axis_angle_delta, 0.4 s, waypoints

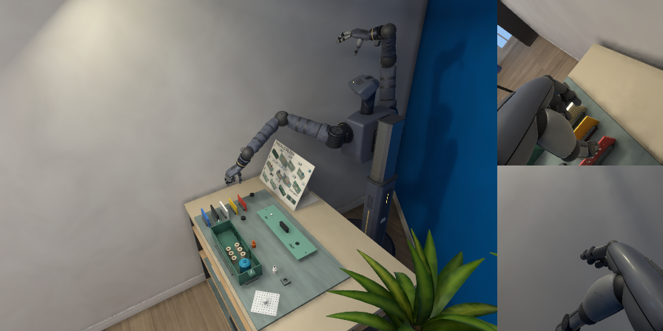R 222 8 826, 68 7 -73, 59 54 60, 96, tips 15 -12 123, 21 106 124, 4 106 125, -13 107 122, -28 104 102. L 360 757 163, 0 0 -100, -41 -91 0, 39, tips 16 -10 124, 15 -84 125, 6 -43 75, -10 -40 66, -21 -39 60. Base. Camera -999 1389 1219, 74 -41 -53, -53 -84 -10

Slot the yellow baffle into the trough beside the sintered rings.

right position: 0.0 0.1 0.0
left position: -0.1 0.0 0.0; thumb: 0.0 0.0 0.0; index: 0.0 0.0 0.0; middle: 0.0 0.0 0.1; ring: 0.0 0.0 0.0; little: 0.0 0.0 0.0
base: 9.4 1.0 12.7
